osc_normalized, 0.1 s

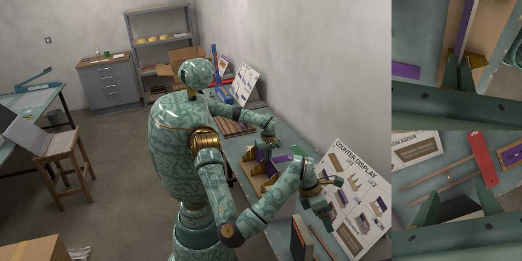R 381 -526 203, 30 -26 -92, -21 -96 21, 60. L 401 -18 103, -1 0 -100, -100 0 1, 3. Base. Camera -50 -1082 933, 9 87 -48, 98 -17 -13

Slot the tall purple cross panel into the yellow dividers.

[0.000, 0.000, 0.000, 0.000, 0.000, 0.000, -0.09, 0.000, 0.004, -0.006, 0.000, 0.000, 0.000, 0.65, 0.000, 0.000, 0.000]
